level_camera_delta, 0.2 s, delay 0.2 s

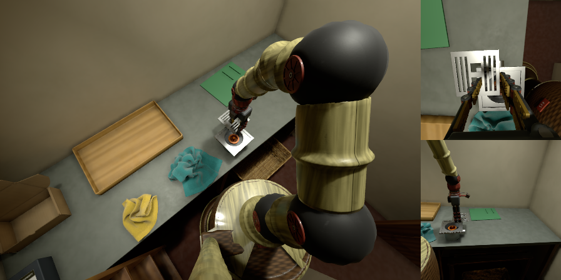R 131 786 449, 5 100 7, 68 2 -74, 45. Base. Head -6 65. Camera 927, 0 91 42, 100 0 0

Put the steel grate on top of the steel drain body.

R496506412499501501492 B500500500
